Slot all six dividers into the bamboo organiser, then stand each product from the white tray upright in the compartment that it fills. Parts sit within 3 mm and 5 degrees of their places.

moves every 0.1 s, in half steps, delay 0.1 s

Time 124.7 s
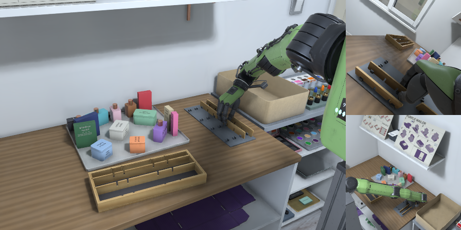C529 R559657532491599489421486440011t513535624i521561625m504561625r490540566e583578494

R500464500e500464500
R500452498e500454500
R501444496e498454500
R500446498e498454500
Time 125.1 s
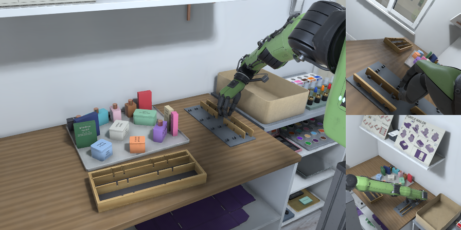C529 R559648533491599488421485440011t513535624i521561625m504561625r490540566e583572494

R500450498e498454500
R500452498e500454500
R502452498e500454500
R502450498e500454500
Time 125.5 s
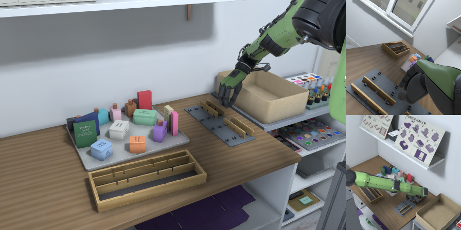C529 R559638533491599488421485440011t513535624i521561625m504561625r490540566e583562494

R499452496e500454500
R499454496e500456500
R500458498e502456500
R502468498e504460499
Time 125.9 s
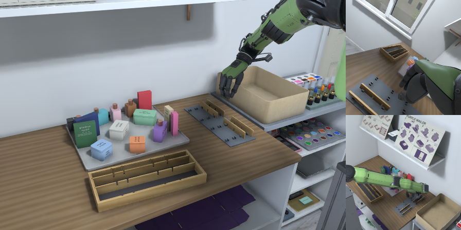C529 R559628533491599488421485440011t513535624i521561625m504561625r490540566e583552494

R500484498e502476500
hold
R500500500
hold
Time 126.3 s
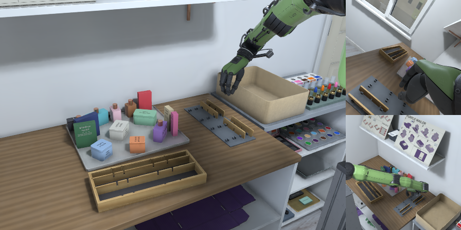C529 R559625532491599489421486440011t513535624i521561625m504561625r490540566e583546494

R500498500
Rt502499500i501500500
R502508498502502500500i502499500m502499500
R503526493504504497500i502499500
R504550487505508495500i502499500
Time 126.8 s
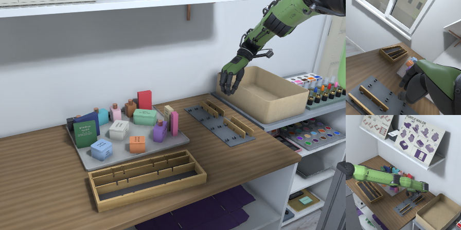C529 R559625532491599489421486440011t514534624i521561625m505561625r490540566e583547494

R506570480509512492500
R509580474510514490500
R513578471510512490500
R511562473511510492500
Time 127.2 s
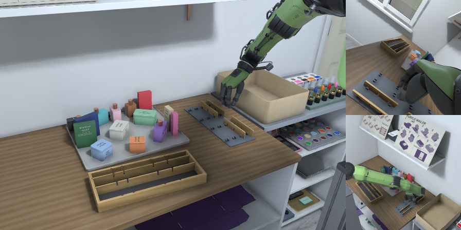C529 R561639529495600494416493446011t515534624i523560625m506560625r490540566e587548493

R508544480507508495500
R504524487503506495500
R501508494502502498500
R500500500
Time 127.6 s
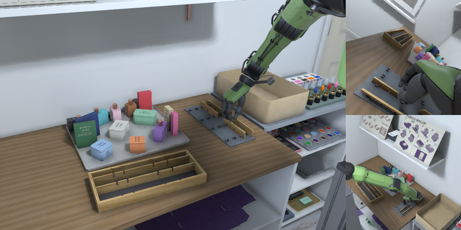C529 R563649524500600500413500451011t515534624i523560625m506560625r490540566e591549492

hold
hold
R500504500
R500518500e500518500
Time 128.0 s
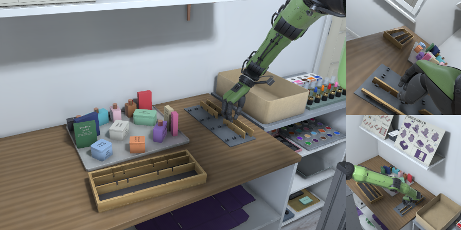C529 R563649524500600500413500451011t515534624i523560625m506560625r490540566e591549492

R500532500e500532500
R500536500e500536500
R500526500e500526500
hold
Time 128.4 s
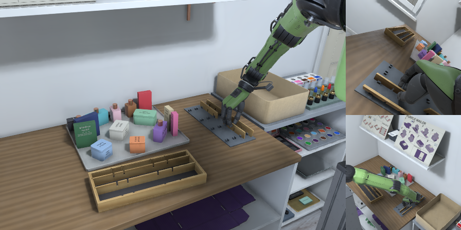C529 R563656524500600500413500451011t515534624i523560625m506560625r490540566e591554492

hold
hold
hold
R500500500
Rt501505500i497494499m498495500
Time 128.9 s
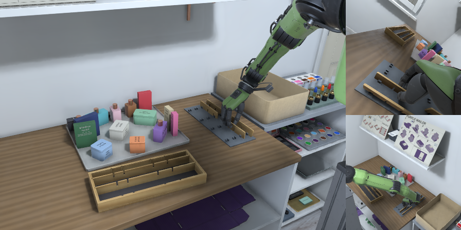C529 R563656524500600500413500451011t515534624i523560625m506560625r490540566e591555492

hold
Ri498495500
Rt500502500m499498500
Rt500503499i500497500
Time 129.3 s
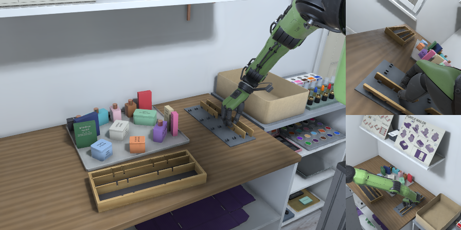C529 R563656524500600500413500451003t515538625i521555625m504555625r490540566e591555492

Rt500504499i501498500
Rt500506499i501498500m500498500
Rt499507499i500497500
Ri499497499m500497500
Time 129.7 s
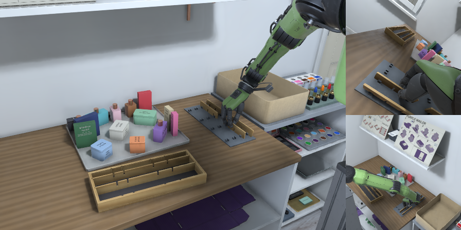C529 R563656524500600500413500451001t515539625i522555626m504555626r490540566e591555492

Rt499507498
hold
hold
R500498500
R500486500e500486500
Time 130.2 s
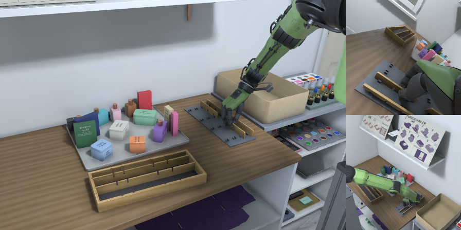C529 R563656524500600500413500451000t515540625i521555626m504555626r490540566e591555492

R500470500e500470500
R500462498e500462500
R502468498e500468500
hold
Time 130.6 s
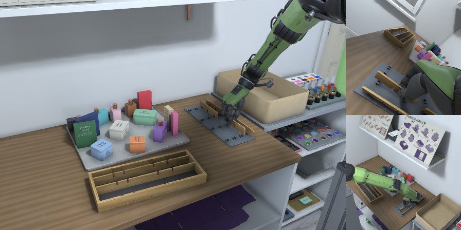C529 R563651524500600500413500451000t514540625i521555626m504555627r490540566e591550492

hold
hold
R498500500
hold
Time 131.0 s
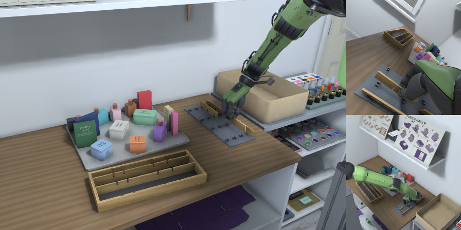C529 R563649524500600500413500451000t514540625i521555626m504555627r490540566e591549492

R497498496
R484498489500494500500
R465496476498490500500
R439494457498482498500
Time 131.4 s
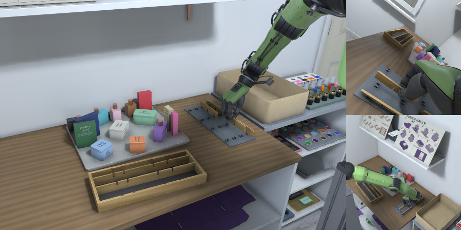C529 R562649523500600500414500450000t514540625i521555626m504555627r490540566e591548492

R423492438498478498500
R411490422496474499500
R410490414496476499500
R411490411498480498500
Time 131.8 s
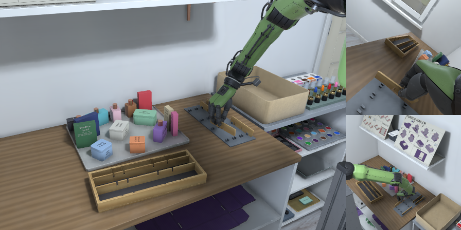C529 R547648511501600498422500437000t514540625i521555626m504555627r490540566e584541496

R413490411500486500500
R415490409500492500500
R418490406500498502500
R420490404503506504500
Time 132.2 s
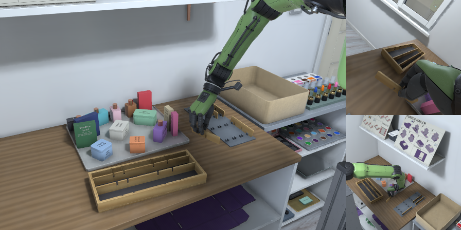C529 R528646492503600497430500429000t514540625i521555626m504555627r490540566e572535498

R424488403503512504500
R432484401503520506500
R438480404503528506500
R447478415501534506500
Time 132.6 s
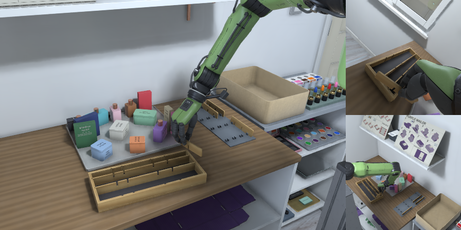C529 R513643471500600499424500435000t514540625i521555626m504555627r490540566e565533497

R458478431502534508500
R472484450501526506500
R482488469499518504500
R491494485498510502500
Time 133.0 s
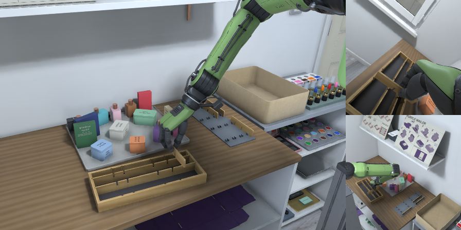C529 R504639456496600501412497453000t514540625i521555626m504555627r490540566e566537496

hold
hold
hold
R500506500e500506500
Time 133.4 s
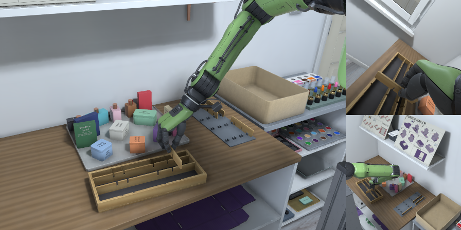C529 R503638454495600500410496458000t514540625i521555626m504555627r490540566e567538496

R500518500e500518500
R500532500e500534500
R498540500e500542500
R498538500e498538500
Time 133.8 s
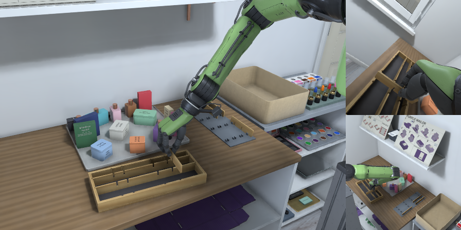C529 R503643454495600500410496457000t514540625i521555626m504555627r490540566e567542496

R498524498e498524500
hold
hold
R502498500
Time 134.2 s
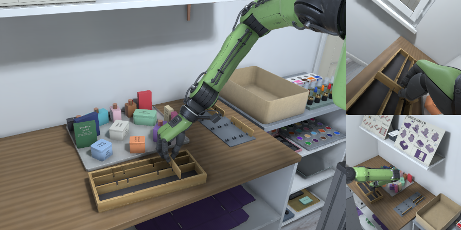C529 R502647454495600500410496457000t514540625i521555626m504555627r490540566e567548496

hold
hold
hold
hold
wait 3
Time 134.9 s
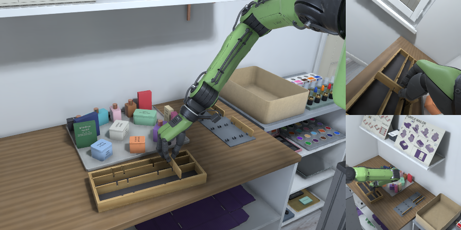C529 R502647454495600500410496457000t514540625i521555626m504555627r490540566e567547496

R500500502
R500502502
hold
hold
R500500500
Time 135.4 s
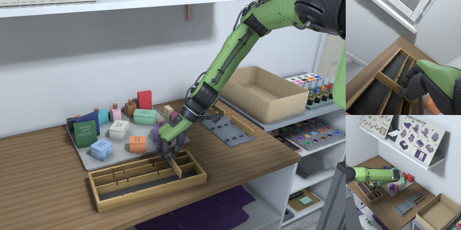C529 R503647454495600500410496457000t514540625i521555626m504555627r490540566e567548496

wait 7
R500506500
R500512500e502514500
R500514500e502516500
hold
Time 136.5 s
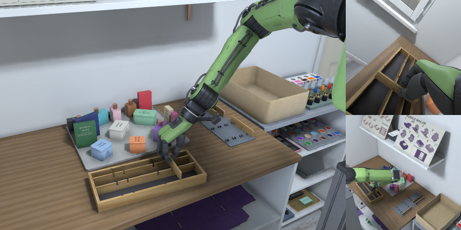C529 R503649455495600500410496457000t514540625i521555626m504555627r490540566e567549496

hold
hold
hold
R500502500
R500512500e500512500
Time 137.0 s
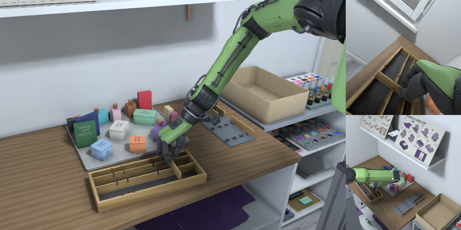C529 R503650455495600500410496457000t514540625i521555626m504555627r490540566e567550496

R500526498e502526500
R500532498e502534500
R500528500e500528500
R500514500e500514500
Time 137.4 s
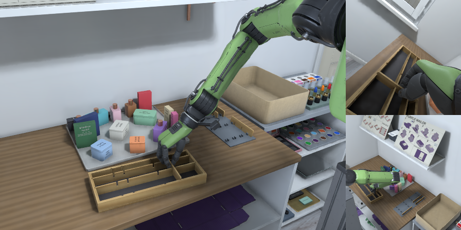C529 R503654454495600500410496457000t514540625i521555626m504555627r490540566e567555496

hold
hold
hold
R500500500
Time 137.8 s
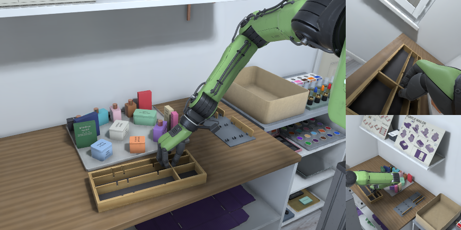C529 R503656454495600500410496457000t514540625i521555626m504555627r490540566e567556496

Rt499494500i500503500m500505500
Rt498489500i500506500m500508500
Rt498487499i500507500
Rt499494500i500504500m500504500
Rt500501500i500501500m500500499
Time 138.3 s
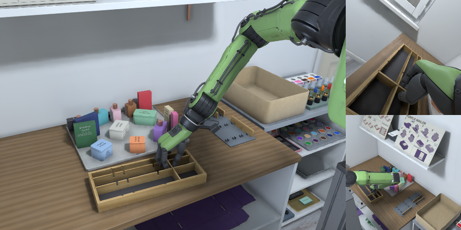C529 R503656454495600500410496457014t513531625i521560626m504562627r490540566e567556496

Rt501505500m500498499
hold
Rt500503500
hold
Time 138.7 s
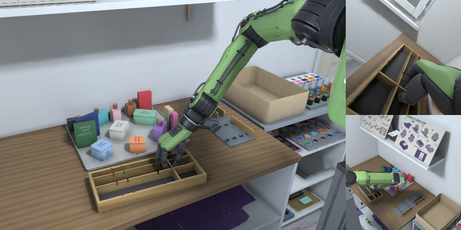C529 R503656454495600500410496457013t513533624i521561626m504561626r490540566e567556496

hold
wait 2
R500490500e502490500
R500472500e502474500
R500458500e502460500
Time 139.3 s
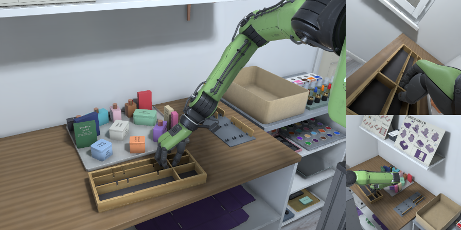C529 R502655455495600500410496457012t513534625i521561626m504561626r490540566e567556496

R502458500e502458500
R502466500e502468500
Re502484500
R500496500
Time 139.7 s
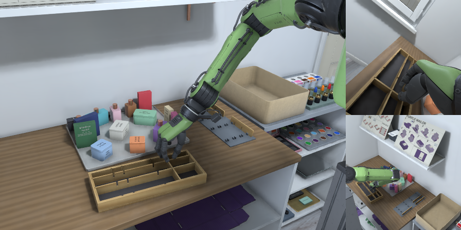C529 R503647454495600500410496457012t513534625i521561626m504561626r490540566e567547496

hold
hold
hold
R505500507500492498500t502500500i502499500m502499500
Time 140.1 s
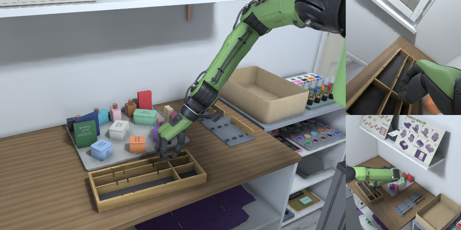C529 R503647455495600500410496457012t513534625i521561626m504561626r490540566e567547496

R512504518497484496500
R521506533495474493500i502499500m502499500
R532506547491468487500
R544504559489468484500
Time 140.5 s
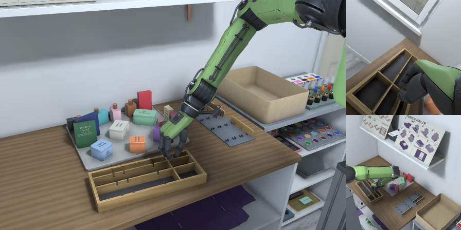C529 R506648459499600497416498445011t515534625i523560626m506560626r490540566e564543497

R554500567485474485500
R564498577483482485500
R574494585481490485500
R577490593481496487500
